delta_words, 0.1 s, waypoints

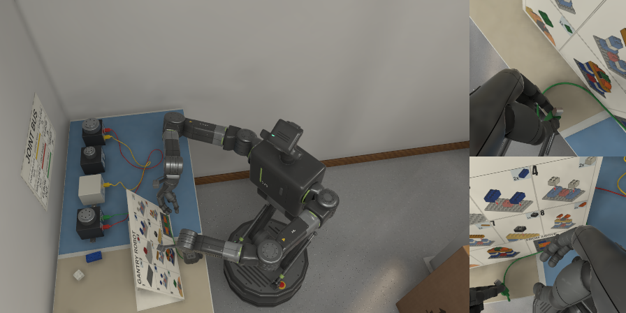R -214 1434 807, 38 76 -53, -77 58 28, 31, tips 15 24 124, 24 70 125, 6 70 125, -10 40 66, -21 39 60. L -147 1548 695, -9 69 72, -19 -72 67, 1, tips 16 -36 124, 16 -59 125, 7 -45 63, -10 -43 56, -22 -42 51. Base. Camera 1652, 3 79 61, 100 -3 0

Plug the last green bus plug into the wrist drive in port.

R right 11 down 10 near 14 tipaway 0 close 1t500500500i500500500m500500500r500500499l500500500 L left 6 up 3 away 1 tipaway 5 ccw 10 tipright 1 close 1t503480492i503519493m500501501r500500500l501501501 B500500500
